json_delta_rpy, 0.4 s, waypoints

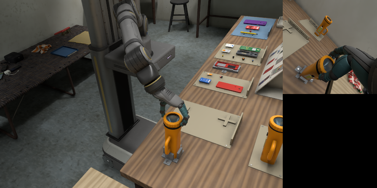R 493 -403 958, 0 0 -100, 100 3 0, 55, tips 12 5 104, 20 73 106, 5 73 105. Camera 766 -883 1460, -51 63 -59, 81 58 -8

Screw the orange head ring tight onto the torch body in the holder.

{"arm": {"position": {"x": -2.7, "y": 0.6, "z": -2.1}, "rotation": {"roll": -0.4, "pitch": 0.4, "yaw": -58.5}, "grip": 0.48, "thumb": {"thumb_x": 1.5, "thumb_y": 17.1, "thumb_z": -0.9}, "index": {"index_x": 0.0, "index_y": -9.1, "index_z": 0.0}, "middle": {"middle_x": 0.0, "middle_y": -10.9, "middle_z": -1.2}}}
